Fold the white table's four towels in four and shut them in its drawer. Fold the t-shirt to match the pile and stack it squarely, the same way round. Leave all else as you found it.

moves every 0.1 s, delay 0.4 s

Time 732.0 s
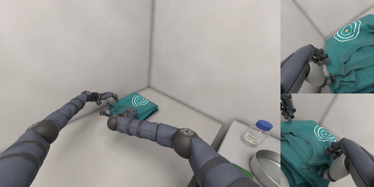C533 R483630378506590542543459581044t515517625i521576626m504577625r487577622l472579609e541585302 L448629415530591528439541432039t515480624i521426625m504426626r487424622l473422610e412586308 E508532

R501499501
L500500500
hold
hold
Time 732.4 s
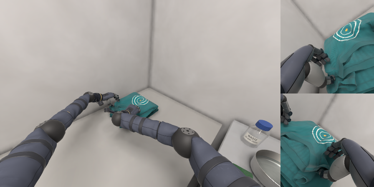C533 R486630384506590542543459581044t515517625i521576626m504577625r487577622l472579609e541585302 L450631416530591528439541432040t515481624i521426625m504426626r487425622l473423610e416586310 E508532

R500501501498500501500t500502500i500499500r500497500l500497500 L501501500497500502500t500499500m500501500r500503500l500502500
R500501501497500502500t500503500i500497500m500497500 L501502501495500504500t500494499i500503499m500502499r500507500l500507500
R500501500496500502500t500507499i500496499m500498500r500494500l500494500 L501502501494500506500t500498500i500502500m500502500r500502500l500501500
R501501500496500502500t500503500i500497500m500497500r500498500l500498500 L502502501494500506500t500492499i500504500m500503500r500504500l500505500
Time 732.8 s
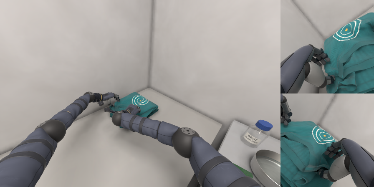C533 R486630384506590542543459581044t515517625i521576626m504577625r487577622l472579609e542584302 L450632416530591528439541432040t515481624i521426625m504426626r487425622l473423610e417586311 E508532

R501501501496500502500t500506499i500496500r500495500l500495500 L501502501495500505500t501483496i499509499m500505499r500503500
R501501501496500502500t501511498i500493499m500497499r500496500l500496500 L501501501495500505500t503472491i499515496m500508497r500504500l500505500
R500500499t500502500i500498500m500499500 L500501500t503475491i499515496m500509497r500505500l500504500
R499500498t501512497i500493498m500496499r500497500l500497500 L500500499499500501500t501487496i500509498m500507499r500505500l500505500
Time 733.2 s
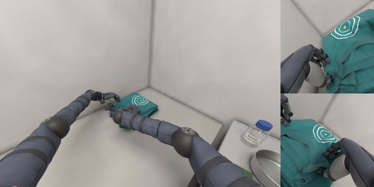C533 R486631384504593538544464583037t515521624i521573625m504574625r487572622l472574609e541584302 L450633417524595521437532429034t515477624i521428625m504428625r487429622l473427610e420584313 E508532

R499501498t502523492i500488497m500492498r500497500l500497500 Lt500497500i500504500r500505500l500505500
R498501497t504535485i499481494m500488497 Lt500499501m500503501r500504500l500505500
Rt503528486i499484494m500489497r500497500l501497500 L499501499t500500501r500504500l500504500
R500500498t502520490i499485495m500492498r500496500l501496500 Lt499501501m500503500r500504500l500504500
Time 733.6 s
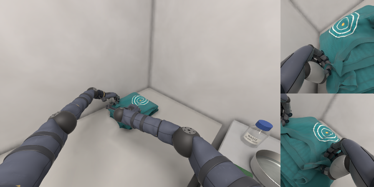C533 R486631384502594534544469584027t516528624i521568625m504572625r487568622l472570609e541584302 L450633416519597516435525428001t517454618i520440623m504437623r487434622l473432610e427580316 E508532

R499500498t502517492m501494499r500496500l500495500 Lt499501501i500503500
R498500497t502519491i500483495m501493499r500496500l500496500 L499500498t500498500i500504500r500502500l500502500
R498500497t502518491m501493498r500496500l500496500 Lt501491497i500507498m500504499r500502500l500502500
R498500497t502520490i499482494m500492498r500496500l500497500 L498500498501500499500t501486494i500510496m501506498r500502500
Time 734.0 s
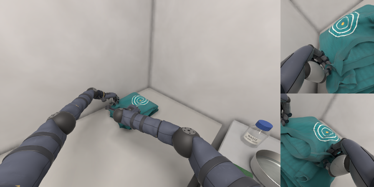C533 R486632383502594534544469584001t517546618i520561623m504563623r487565622l472567609e542584302 L449634416519597516435524428000t517455620i520441624m504439624r487440622l473438610e426580316 E508532

R499501497501500500500m500492498r500496500l500497500 L498500498502500498500t502483492i500512496m501507498r500502500l500502500
R499501496t503523487i498480492m500491497l500497500 L498500497502500498500t502479489i499515494m501508497r500502500
R498500496501500499500t504526485i499477490m501490496r500498500 L498500497502500498500t503473484i499519492m500509496l500502500
R498500497501500499500t505527484m501490496r500498500l500498500 L498500498502500498500t503472483i499520491m500509496r500502500l500502500
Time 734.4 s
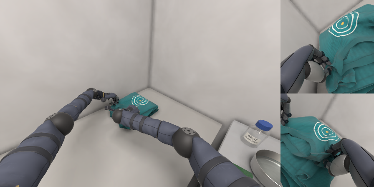C533 R485632382502594534544469584000t517546619i522561625m504561624r487560622l472561609e542585302 L449634416519597516435525428000t517456621i521442624m504441624r487443622l473441610e424581315 E508532

R498500497501500499500i500476490 L498500498t504472483i499521491
R499500497t505527483m501490496r500498500l500498500 L499500498501500499500t504472483i498522491m501509497r500502500l500502500
R499500497501500500500t505528483i497476490m501489496 L500500498501500499500t503472483i497523490
Ri501475489m501489496 L499500499t503473483m500509496r500502500l500502500
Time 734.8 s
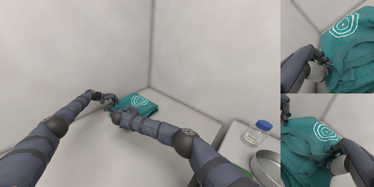C533 R484632380503593536544467583000t516547620i522560625m504559624r487556622l472558609e542585302 L448634415522596519436529429000t517454620i521441624m504445623r487445622l473443610e420583313 E508532

Rr500499500l500499500 Lt503473483m500510495r500502500l500502500
Rt505529482i498474489m500488495r500499500l500499500 Li498524489
Ri500474488m501488495 Lt506474483m502510496
Rr500499500l500499500 Lr500501500l500501499
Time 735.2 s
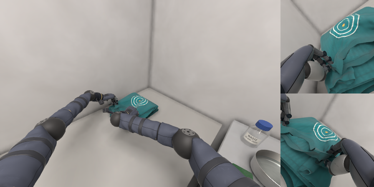C533 R484632379504593537544465583000t515548620i521560626m504559624r487554622l472556609e542586302 L448634414523595520437531429000t517450619i524442625m505446624r487447622l473445610e417584311 E508532

Rt506530481i500473488m502488495r500499500l500499500 Li499525489
hold
R500499500t506530481r500499500 Lt505473483
R500498499l500499500 L499497499m501511495r500501500l499501500
R499497498t506531481r500499500 L498495498501501499500i498525488
R498496496 L496493497t505472482
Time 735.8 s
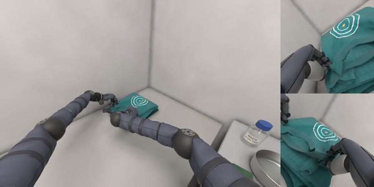C533 R484632379504593537544465583000t515547620i520559626m503558625r487552622l472554609e542586302 L448634414523595520437531429000t516450619i521442626m504446624r487449622l473447609e417584311 E508532

R497495495m501487494e502495501 L495493497501502499500i498526488
R497495494i498473487 L494493497502502499500i498526488
R497497494t506531480i498472487r500499500 L494495496
R497498494 L494498495501502499500r500501500
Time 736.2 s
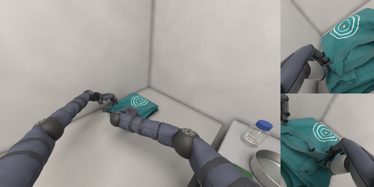C533 R484631379504593537544465583000t515547621i521559626m504558625r487552622l472553609e542585302 L447633414524595521436532430000t516450620i522442626m505446625r487450622l472448609e416584311 E508532

R496499494499499501500l500499500 L494499495m500512494
R497501494499499502500 L494500495501502498500e493499496
R497502493499500502500 L493500495
R496502492499500502500 L492501494501501499500l500501500
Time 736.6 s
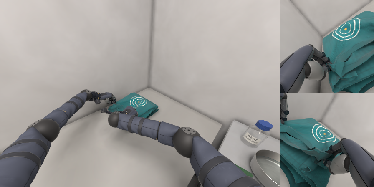C533 R482630376504593537544465583000t516548621i523559626m504558625r487551622l472553609e542584302 L445630412526594522435534432000t516450620i522442626m505446625r487450622l472448609e412584309 E508532

R495503492 L493502494501502499500t505471481
R497503494500500501500 L494502495
R498502496500499501500 L496501497
L498501498
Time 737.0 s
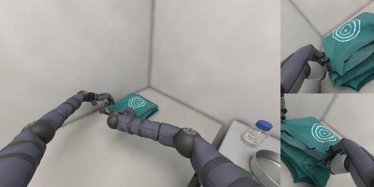C533 R481630373501593536544468584000t516547621i523559626m504558625r487550622l472552609e543585302 L442630410528593523434536434000t516450620i522441626m503447625r487451622l472448609e409584308 E508532

R500500499499500501500 Li497527487
hold
R500500500500500500500
hold
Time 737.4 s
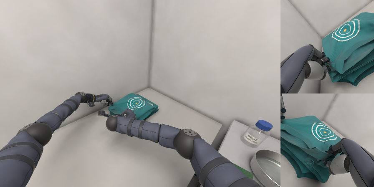C533 R479631371499593536544468584000t516547621i523559626m504558625r487550622l472552609e543586302 L440631408529593523434537435000t516450620i522441626m503447625r487451622l472449609e407585306 E508532

hold
hold
R500503500 L501501500
R500506500 L501503501
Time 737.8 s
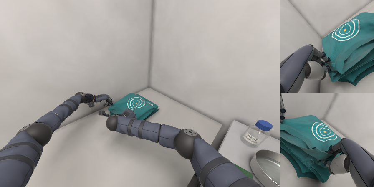C533 R479631371499594535544469584000t516547621i523559626m504558625r487550622l472552609e543586302 L440631408529593523433537435000t516449620i523441626m503448625r487451622l472449609e407585306 E508532

R501507500 L501505501
R501506501 L501505500
hold
hold
R500501499
